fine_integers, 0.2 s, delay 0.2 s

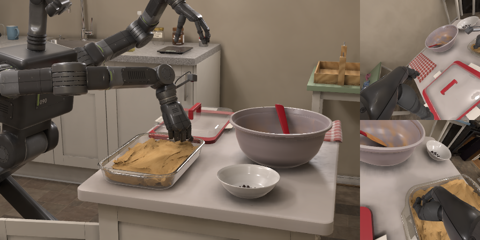R 607 45 43, -8 32 -94, 76 -59 -26, 0, tips 35 64 103, 20 42 63, 6 40 64, -10 38 58, -22 37 54. L 459 401 319, 0 0 -100, -100 0 0, 96, tips 15 12 123, 21 -106 124, 4 -106 125, -13 -107 122, -28 -104 102. Base. Camera 1304 -1358 573, -43 86 -28, 89 45 0
60658,4461,4306,-25397,-12039,-968,0,3461,6447,10259,2047,4177,6328,553,3989,6416,-989,3766,5840,-2183,3714,5424,45861,40106,31915,22204,-22198,6,9600,1504,1202,12307,2109,-10566,12423,400,-10620,12530,-1254,-10690,12154,-2814,-10436,10222,0,0,0

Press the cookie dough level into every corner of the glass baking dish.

59247,3842,4653,-25396,-12039,-971,0,3452,6498,10165,2046,4175,6325,554,3990,6401,-1006,3774,5888,-2183,3718,5429,45871,40129,31838,22193,-22180,-6,9600,1504,1202,12307,2109,-10566,12423,400,-10620,12530,-1254,-10690,12154,-2814,-10436,10223,6,16,4
